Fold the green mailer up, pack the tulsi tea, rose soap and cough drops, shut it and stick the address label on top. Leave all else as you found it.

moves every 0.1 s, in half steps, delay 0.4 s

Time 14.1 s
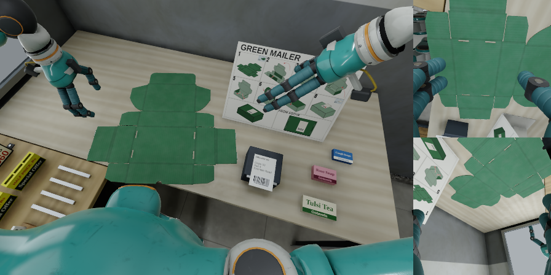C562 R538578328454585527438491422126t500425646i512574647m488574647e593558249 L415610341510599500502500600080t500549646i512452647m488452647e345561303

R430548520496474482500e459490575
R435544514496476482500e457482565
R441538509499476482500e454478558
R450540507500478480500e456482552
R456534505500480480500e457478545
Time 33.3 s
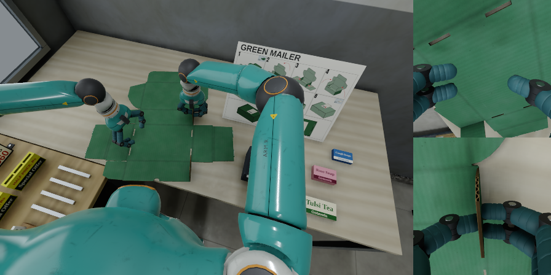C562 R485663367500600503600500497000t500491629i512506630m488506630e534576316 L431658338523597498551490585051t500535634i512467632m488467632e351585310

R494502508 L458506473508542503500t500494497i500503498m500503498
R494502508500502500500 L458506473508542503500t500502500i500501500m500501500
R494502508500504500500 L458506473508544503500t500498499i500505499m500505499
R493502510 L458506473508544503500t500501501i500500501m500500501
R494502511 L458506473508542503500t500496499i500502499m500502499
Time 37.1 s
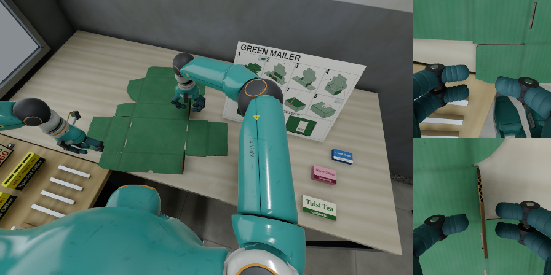C562 R480663373500600503600500493026t500477629i512521631m488521630e526579317 L396658322514599499599486493025t500522629i512479631m488479631e328574285

R480492460492540514500i500506503m500505503 L502510501501500498500
R476490475488556519500 L502512501
R473490480490560520500 L500512500
R473490482490558520500 L500510500498500499500
R470492483490558520500e515494496 L500510500
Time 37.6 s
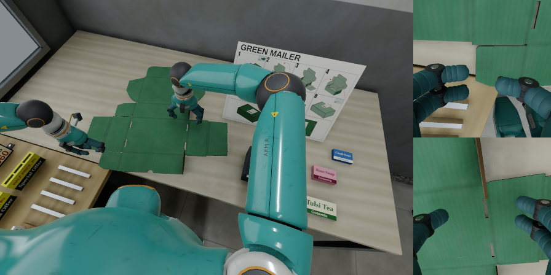C562 R478660359496600502598504482075t500452645i512545645m488545645e534573316 L397661322515599499599485493025t500522629i512479631m488479631e329575286

R468496483488558519500e510492497 L502512501501498498500
R462500481486558515500 L502512501
R453506483484560511500 L500510500500500497500
R442518484481560506500 L500510500
R435524484479558504500 L500510500
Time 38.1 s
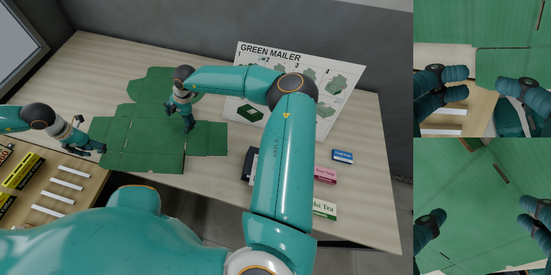C562 R470658353478598500571516432080t500451645i512549647m488548647e539572314 L397664322516599498598484494025t500522629i512479631m488479631e329576287

R435526484478558503500 L502512501
R441528486480554503500 L502512501501500498500
R453530490486544502500 L500510500
R470532493492528501500 L500510500500498497500
R488536496494512501500 L502510501
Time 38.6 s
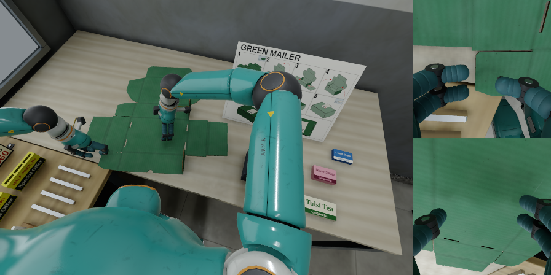C562 R455662349471596499523506403080t500451645i512549647m488548647e532573316 L397667322517598499598482494025t500522629i512479631m488479631e329578287

R497528500 L502508501
R501518498
Ri500498501
Ri500497501
Rt500500501
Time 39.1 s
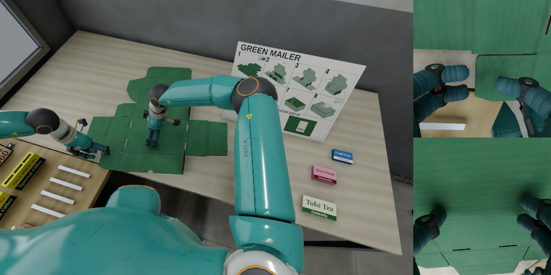C562 R446669347469595498495496400080t500451645i512550646m488548647e523578318 L397670322519598499598481495025t500522629i512479631m488479631e329579287

R501520498 L502504501
R501524498 L502512501500500497500
R500526497i500496501 L503518502
L503520502
Ri500495502 L508516503
Ri500494502 L512508504
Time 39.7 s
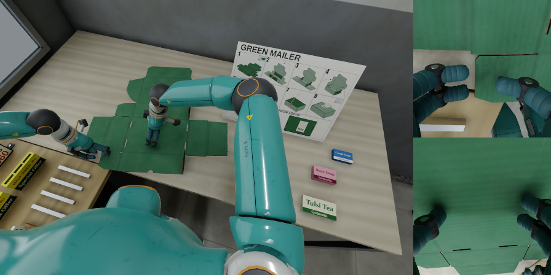C562 R446669347469595498495496400081t500451645i512550646m488548647e523579318 L398670322519598499598481495025t500522629i512479631m488479631e329580288

L516504502500500497500m500499501
L513500502501500496500i500499501
Rt500499501i500493502 L510496503500502493500i500499501
L509492502500502490500m500500501
L506486502499500484500
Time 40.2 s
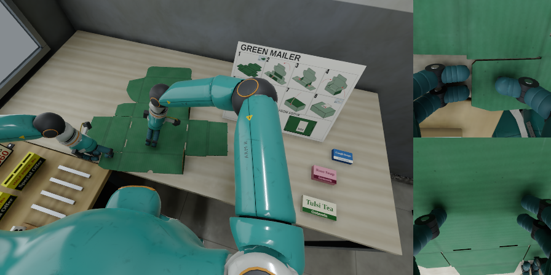C562 R446669347469595498495496400081t500451645i512550646m488548647e522579318 L399674322520598499598480495025t500522629i512480630m488480630e330583289

Ri500493502 L506478502498500479500i500503499m500503499
Ri500492502 L506472502498500473500i500505499
L509470502497500470500m500505498
L513470500498502469500i500506498m500506498
Ri500492501 L516472499500502470500i500507498m500507498
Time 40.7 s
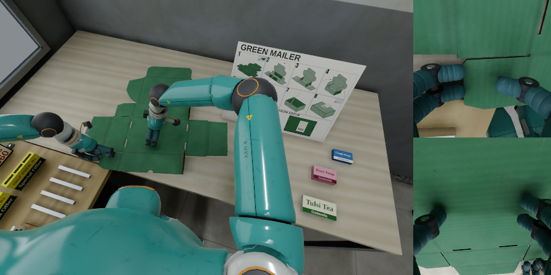C562 R446669347469595498495496400081t500451646i512550646m488548647e522579318 L401672322527596498596473495030t500522629i512475632m488475632e329582287

Ri500491501 L520474497499500472500i500508498m500507498
L521474496498500473500m500507499
L524476495499502474500i500506500
Rt500501500 L526478495498502476500
L524478498499500482500i500499501m500498501
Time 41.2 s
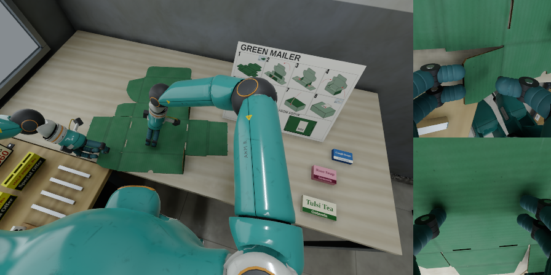C562 R446669347469595498495496400081t500450646i512549647m488548647e522579318 L402665322549587497587450495029t500522629i512476631m488477631e325578279

L524478498500500487500i500496501m500496501
L527484498499500492500
L531488498
L535494496e508500519
Rt500502500i500492502 L538500496500500503500
